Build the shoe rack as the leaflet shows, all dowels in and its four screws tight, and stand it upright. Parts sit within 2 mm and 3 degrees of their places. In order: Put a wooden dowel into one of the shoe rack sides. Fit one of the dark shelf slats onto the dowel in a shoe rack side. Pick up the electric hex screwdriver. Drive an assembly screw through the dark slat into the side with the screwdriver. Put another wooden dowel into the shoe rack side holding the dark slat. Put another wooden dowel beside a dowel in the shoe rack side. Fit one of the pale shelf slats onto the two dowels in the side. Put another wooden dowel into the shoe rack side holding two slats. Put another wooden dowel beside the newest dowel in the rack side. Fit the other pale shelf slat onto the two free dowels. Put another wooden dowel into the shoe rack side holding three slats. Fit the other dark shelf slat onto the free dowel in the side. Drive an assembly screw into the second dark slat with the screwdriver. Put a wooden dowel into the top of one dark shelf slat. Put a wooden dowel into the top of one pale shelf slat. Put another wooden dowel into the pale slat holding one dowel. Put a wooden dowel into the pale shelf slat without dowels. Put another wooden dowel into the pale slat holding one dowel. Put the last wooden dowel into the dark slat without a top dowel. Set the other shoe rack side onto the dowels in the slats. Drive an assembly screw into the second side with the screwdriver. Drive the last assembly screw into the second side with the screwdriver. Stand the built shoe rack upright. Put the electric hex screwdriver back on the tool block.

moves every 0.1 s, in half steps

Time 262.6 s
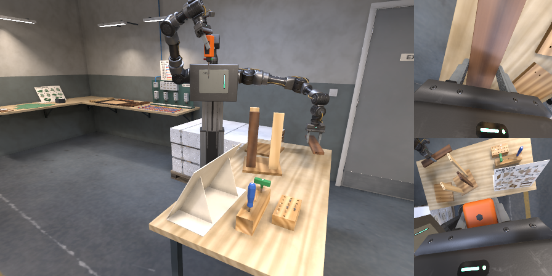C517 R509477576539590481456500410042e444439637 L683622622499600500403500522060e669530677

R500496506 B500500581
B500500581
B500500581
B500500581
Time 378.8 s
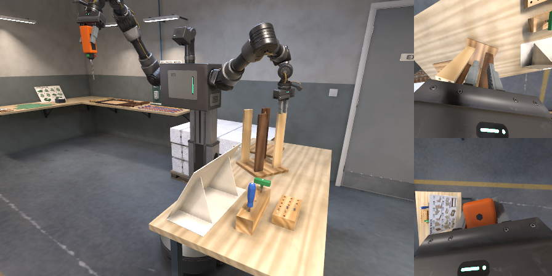C517 R371476513489590458403500525042e385438601 L602558553507599508414510451021e558472503

L478546394503516497500
L480554394502514495500
L482562397500512496500
L485568400501510497500
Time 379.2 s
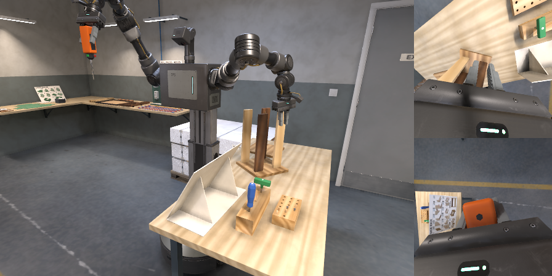C517 R371476513489590458403500525042e385438601 L597571529511599510409514461021e541483493

L490572407499510498500
L491576409497510499500
L492580412496508500500
L495582414496506500500
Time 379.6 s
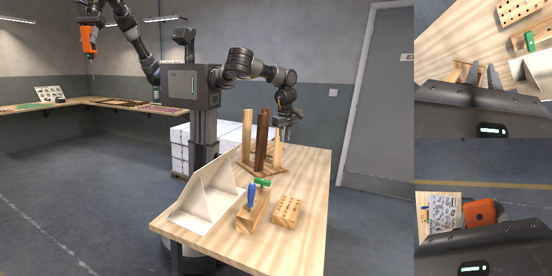C517 R371476513489590458403500525042e385438601 L595586511512599509407514466021e532495489

L497588415496506500500
L500590416496506502500
L502590421494506502500
L507592422494504502500
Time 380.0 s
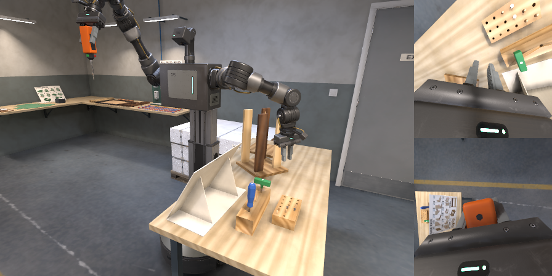C517 R371476513489590458403500525042e385438601 L594605495511599507406512469021e532507487

L509594423493506505500
L512592424493506505500
L515590427492506507500
L518588428492508507500
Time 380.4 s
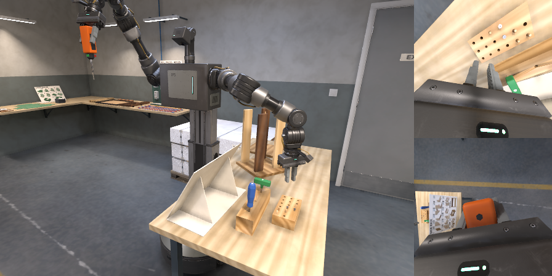C517 R371476513489590458403500525042e385438601 L596624480506600504404507473021e539520487

L521576435494508507500
L520562444494508507500
L517544458494506507500
L516532470495506504500
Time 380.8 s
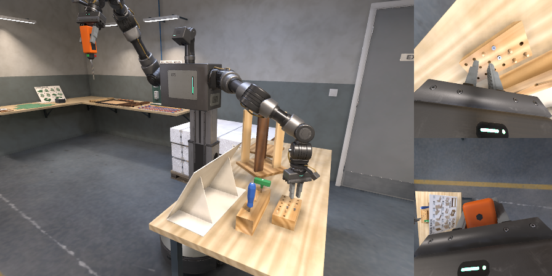C517 R371476513489590458403500525042e385438601 L599636470501600501403501477021e551531490

L511518480497504503500
L508510488
L504504494
hold
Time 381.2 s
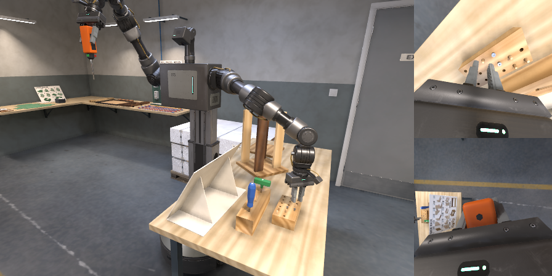C517 R371476513489590458403500525042e385438601 L600639467500600500402500479021e556534492

hold
hold
L501504502
L503512501
L502518499
